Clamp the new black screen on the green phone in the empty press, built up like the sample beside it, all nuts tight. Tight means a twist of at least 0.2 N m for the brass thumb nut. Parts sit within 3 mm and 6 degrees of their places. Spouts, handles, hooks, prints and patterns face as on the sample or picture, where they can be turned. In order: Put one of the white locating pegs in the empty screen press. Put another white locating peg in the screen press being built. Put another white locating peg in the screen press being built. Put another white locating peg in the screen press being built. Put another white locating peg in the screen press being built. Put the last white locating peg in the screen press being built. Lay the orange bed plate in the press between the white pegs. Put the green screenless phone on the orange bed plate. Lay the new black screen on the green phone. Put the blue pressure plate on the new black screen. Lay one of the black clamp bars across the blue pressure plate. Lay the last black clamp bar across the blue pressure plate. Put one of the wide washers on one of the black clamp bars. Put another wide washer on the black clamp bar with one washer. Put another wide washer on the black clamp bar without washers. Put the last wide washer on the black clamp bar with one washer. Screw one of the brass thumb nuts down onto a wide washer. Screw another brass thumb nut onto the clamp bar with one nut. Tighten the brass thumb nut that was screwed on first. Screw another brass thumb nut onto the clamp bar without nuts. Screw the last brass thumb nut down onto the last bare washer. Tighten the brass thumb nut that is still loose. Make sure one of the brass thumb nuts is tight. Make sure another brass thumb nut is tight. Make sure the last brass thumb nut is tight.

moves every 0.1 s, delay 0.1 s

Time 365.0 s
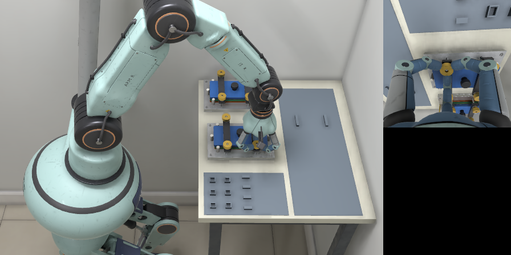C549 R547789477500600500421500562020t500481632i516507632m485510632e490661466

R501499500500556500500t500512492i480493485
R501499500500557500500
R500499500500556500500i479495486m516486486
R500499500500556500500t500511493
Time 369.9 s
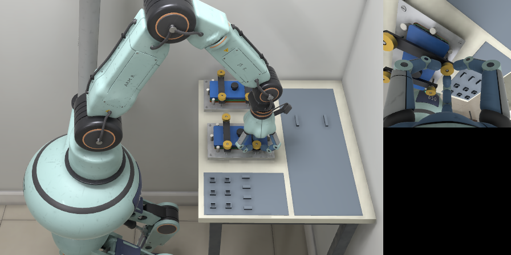C549 R547789477500600500509500400027t500479631i518511632m481511633e490661466

R500500500500446500500
R500500500500446500500
R500500500499446500500
R500500500499446500500
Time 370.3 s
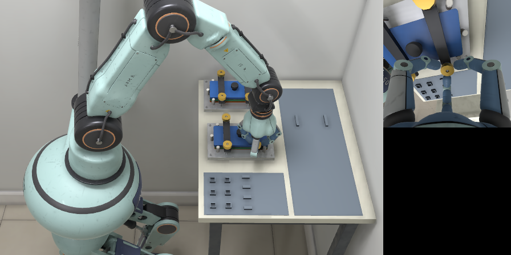C549 R547789477500600500579500438028t500478632i519511633m481511633e490661466

R500500500500445501500
R500500500500446501500
R500500500500446500500
R500500500500446500500
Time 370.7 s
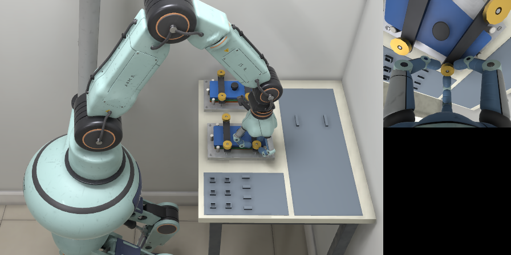C549 R547789477500600500599500515029t500478632i519511633m481511633e490661466

R500500500500446500500
R500500500500446500500
R500500500500446500500
R500500500499459500500
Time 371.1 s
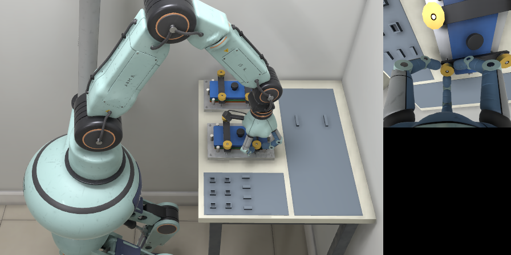C549 R547789477500600500557500582029t500478632i519511633m481511633e490661466

R500500500499483500500
R500500500500496500500
hold
hold
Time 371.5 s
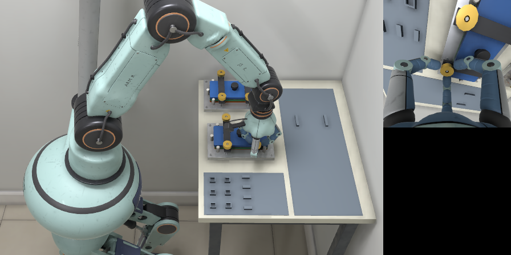C549 R547789477500600499524500597029t500478632i519511633m481511633e490661466

Rt500501500i499499500m501500500
R500499500t500505500i496497500m504498500
R501499500500501500500i495497500
Rt500504500i495497500m504498500
R500500501500501500500t500500499i499500499m501499499
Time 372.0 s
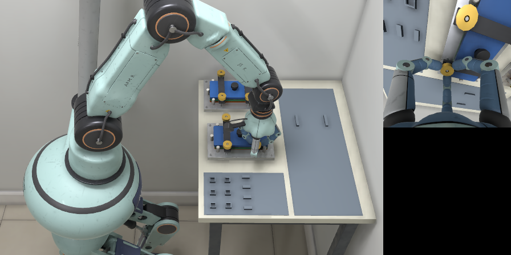C549 R547789477500600500524500597024t500481633i517510633m483510633e490661466

R500500501500502500500t500505496i492495493m508495494
R501500500500504500500t500511492i485491487m515491488
R501499500500514500500i485492489m515492489
R500499500500526500500t500510494i486494491m512493491
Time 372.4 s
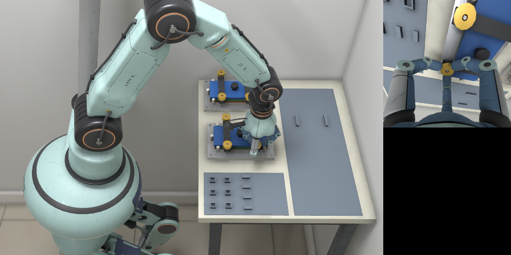C549 R547789477500600500527500596020t500481632i516508632m484509632e490661466

R500499500500532500500i485494491m512492491
R500498500500533500500t500510494i483495490m513490490
R500498500500533500500t500511493i481495488m514488488
R500499500500533500500t500513491i480494486m516487486
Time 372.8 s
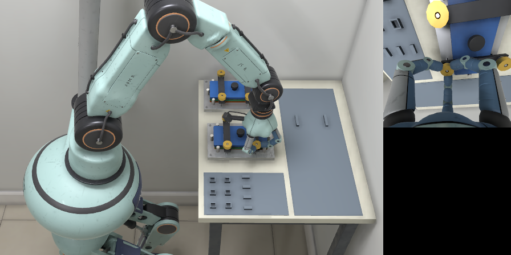C549 R547789477500600500566500575019t500483631i516505632m486510631e490661466

R500499500500532500500
R501498500500532500500i480495486m515486486
R501498500500532500500t500512492
R500498500500533499500
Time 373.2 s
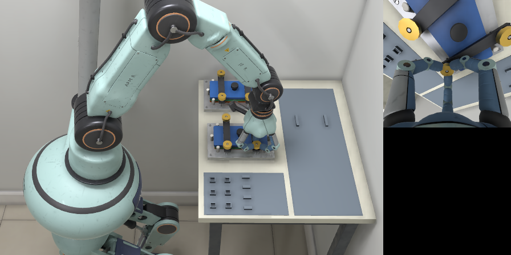C549 R547789477500600499593500536018t500483631i516505631m486510631e491661466

R500498500500533499500
R500498500501533500500i480496486m515486486
R500498500501533500500
R500498499500532500500
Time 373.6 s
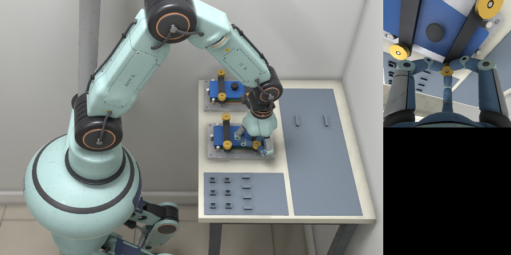C549 R548789477500600500599500487018t500483631i516505631m486510631e490661466

R500498500500532500500
R500498500500533500500i479497487m515485486
R500498500500533500500
R500498500500533500500
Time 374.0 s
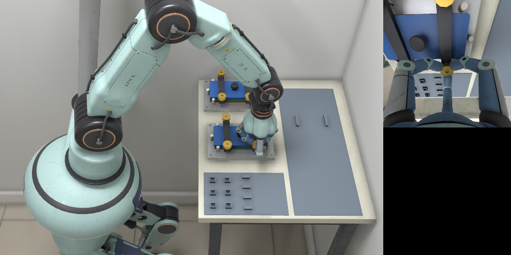C549 R548789477500600500582500442018t500483631i515505631m486510631e491661466

R500498499500532499500
R499498500500532499500
R499499500500527500500
R499499500500522500500
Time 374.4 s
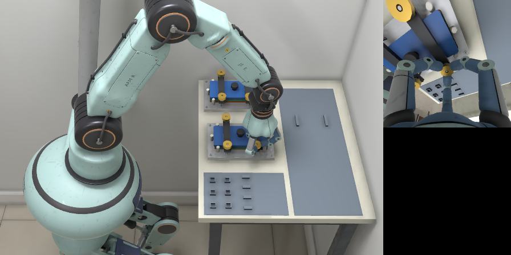C549 R548789477501600500545499411018t500483631i515506632m485509632e490661466

R499498500500520500500i479498486m515484485
R499498500500518500500
R499498500500514500500i478501486m513481485
R499498500500509500500
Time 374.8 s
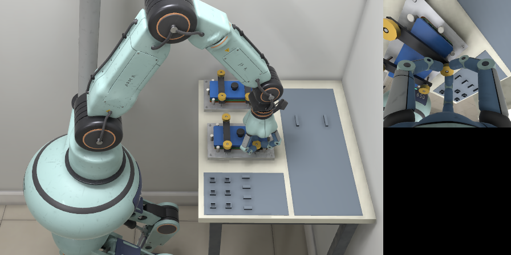C549 R548789477500600499517499401018t500483631i516503631m487512632e490661466

R500500500500500500500i477503486m512479485
hold
Rm511478485
hold
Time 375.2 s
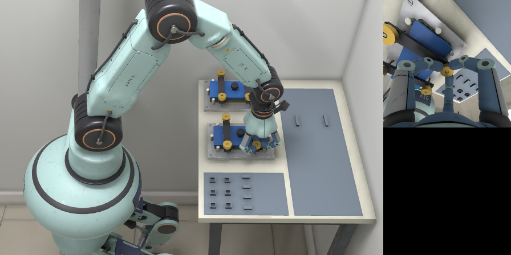C549 R548789477500600499514499401018t500483631i516503631m487513632e491661467

Ri477504487m511477484
Ri478503487m512478484
Rt500506497i489501495m507489494
R499499500500501500500t500499500i500499500m501500500
R499500500500500500500t500498500i502501500m498501500
Rt500496500i503503500m496501500
R500500500500499500500t500494500i505506500m493500500
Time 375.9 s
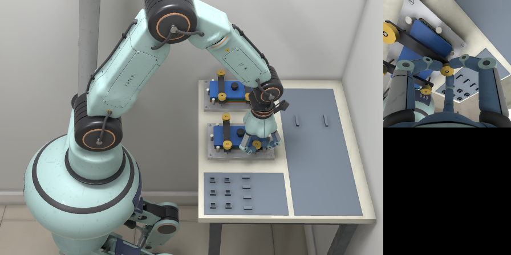C549 R548789477500600499515499401023t500481632i519503632m486514632e491661467

Ri505507500m493500500
R500495500500499500500t500497501i502507501m496499501
R500487500500498500500i500504501m498498501
R493484500500496500500
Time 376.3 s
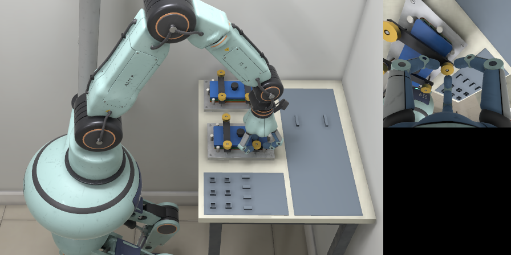C549 R548788477500600499516499401033t500476632i523510632m480514632e490661466

R483487500500494500500i499501500m500499500
R470493500500493500500
R458497499500491500500
R459502499501491500500
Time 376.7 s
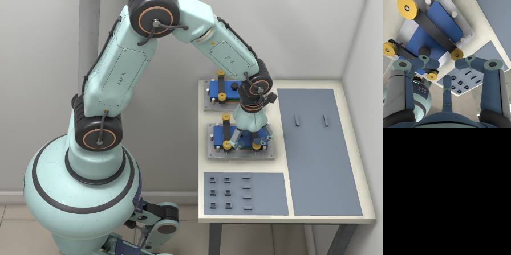C549 R540783477500600499524499403033t500475633i522512633m479512633e482656465

R468506500501492500500
R482510500500494501500
R493515500500496501500
R499513500500498501500
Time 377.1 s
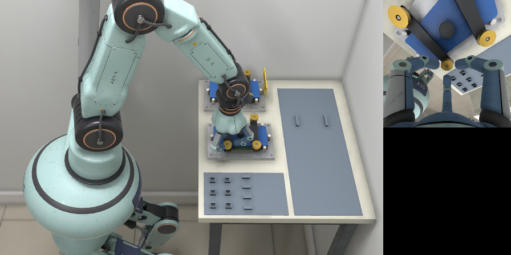C549 R526785477501600500535500407033t500475633i521512633m479512633e474653464

hold
R501501500
hold
hold
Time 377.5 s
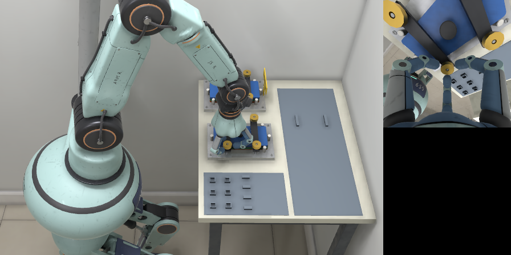C549 R526789477500600500537500407033t500475633i521512633m479512633e477654465

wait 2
R501500501t500505500i496498500m504497500
hold
R501500501500501500500t500504500i496498500m504497500
Rt500503500i496497500m505497500
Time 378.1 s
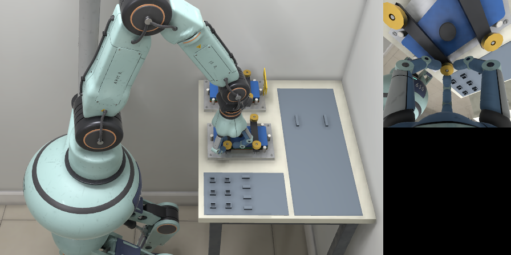C549 R527789477500600500537500407026t500480633i518511633m482510633e478654465

R500500500500501500500t500503500i496497500m505498500
R500500500500503500500t500504500i499500500m500500499
R500500500500509500500t500504497i493496495m508496494
R500500500500515500500t500508493i487493490m514492489
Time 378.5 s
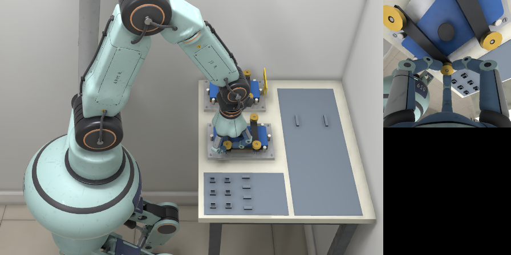C549 R527788477500600500533500406022t500482633i517509633m483510633e478654465

R500500500500517500500t500509493i485492489m515490489
R501500500500518499500t500508494i486493490
R501499501500518499500t500510494i483493489m514488489
R501499501500518500500t500512492i481494487m515486487
